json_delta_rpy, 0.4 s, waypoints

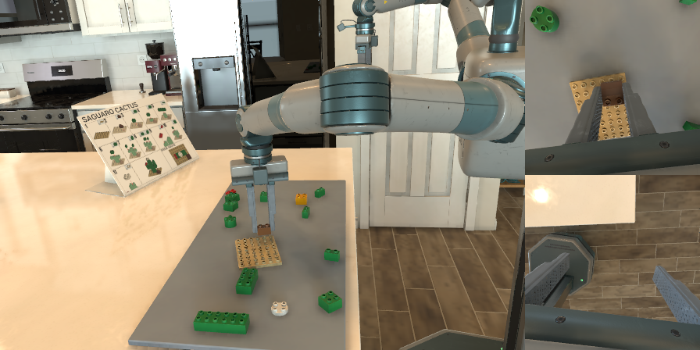R 447 -403 277, 0 0 -100, 0 -100 0, 128. L 567 375 59, 0 0 -100, -89 -45 0, 30. Base. Camera 200 1246 537, 36 -87 -35, -93 -36 -7

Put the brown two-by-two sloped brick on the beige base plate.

{"right": {"position": {"x": 0.1, "y": 0.2, "z": 0.0}}, "left": {"position": {"x": -1.4, "y": -7.5, "z": -3.1}, "rotation": {"roll": -0.2, "pitch": 0.0, "yaw": 2.6}, "grip": 0.00}, "base": {"forward": 0.0, "left": -0.2, "turn_left": 0.0}}
